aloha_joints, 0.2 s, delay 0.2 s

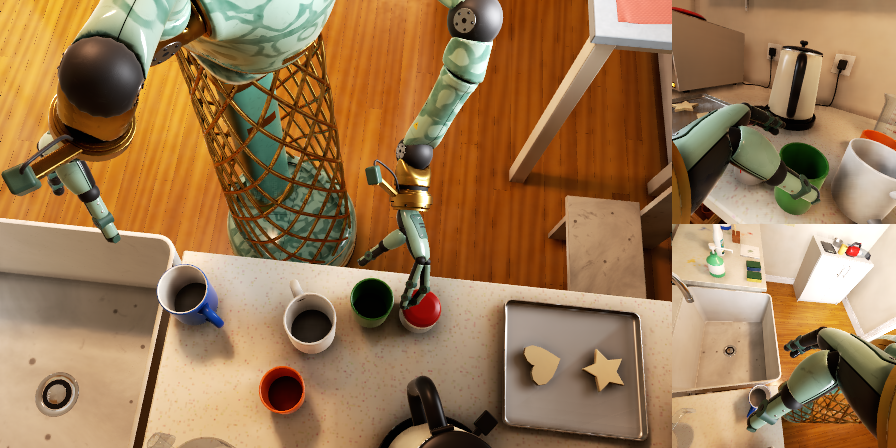R joints 159 -18 -57 84 3 -93 128, 280 -363 1330, 34 -29 -89, -94 -14 -31, 81, tips 13 -10 103, 18 89 104, 3 90 105. L joints 83 0 37 78 149 -42 -148, 461 -99 977, 11 -84 -54, -99 -5 -12, 81, tips 13 8 104, 18 -86 105, 3 -87 105. Torso joints 826. Camera 612 -314 1880, -28 22 -93, 63 78 0
[1.453, 0.004, 0.651, 1.363, 2.605, -0.736, -2.592, 1.00, 0.013, 0.008, 0.104, 0.018, -0.086, 0.105, 0.003, -0.087, 0.105, 2.770, -0.314, -0.990, 1.472, 0.044, -1.630, 2.239, 1.00, 0.013, -0.010, 0.103, 0.018, 0.089, 0.104, 0.003, 0.090, 0.105, 0.826]

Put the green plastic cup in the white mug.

[1.338, -0.102, 0.657, 1.144, 2.587, -0.674, -2.550, 1.00, 0.013, 0.008, 0.104, 0.018, -0.086, 0.105, 0.003, -0.086, 0.105, 2.771, -0.318, -0.989, 1.474, 0.045, -1.631, 2.240, 1.00, 0.013, -0.010, 0.103, 0.018, 0.089, 0.104, 0.003, 0.090, 0.105, 0.826]
